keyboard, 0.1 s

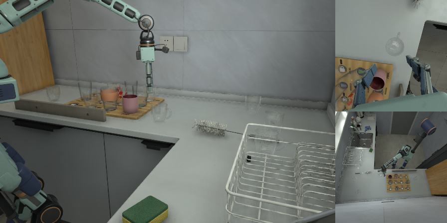R -82 284 1219, 4 100 0, 3 0 -100, 100. Base. Camera 447, 0 31 95, 100 1 0

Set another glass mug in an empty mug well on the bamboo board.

> d11 f11 s7 e1 j1
